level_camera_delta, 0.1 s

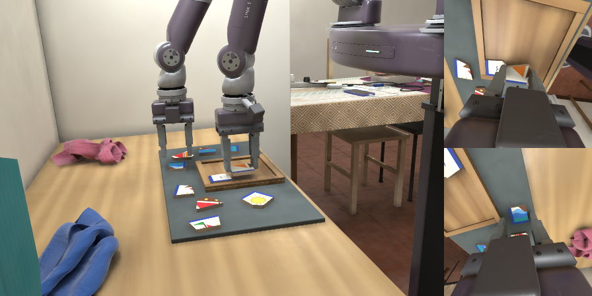R -124 289 946, -1 100 0, -100 -1 -6, 51. L 25 296 845, 0 100 1, 98 0 18, 49. Base. Camera 345, -2 29 96, 100 5 0

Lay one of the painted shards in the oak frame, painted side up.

R499506500500500500500 L500502501500500500498 B500500500
